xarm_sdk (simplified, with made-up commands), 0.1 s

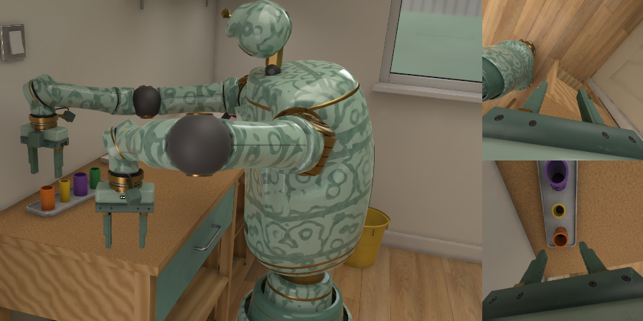R 668 -172 875, 0 0 -100, -91 42 0, 60. L 449 198 860, 0 0 -100, 100 -2 0, 56. Base. Camera 407 1157 1361, -18 -93 -32, -98 16 7
right.set_servo_cartesian([668.1, -171.8, 874.7, -179.8, 0.0, -114.7])
right.set_gripper_position(465)
left.set_servo_cartesian([449.4, 198.1, 859.6, 179.7, -0.1, 88.7])
left.set_gripper_position(429)
base.move(0.0, 0.0, 0.0)

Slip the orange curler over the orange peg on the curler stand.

right.set_servo_cartesian([667.9, -173.8, 864.0, -179.8, 0.0, -114.7])
right.set_gripper_position(442)
left.set_servo_cartesian([449.4, 197.8, 859.6, 179.7, -0.1, 88.7])
base.move(0.1, 0.1, 0.0)
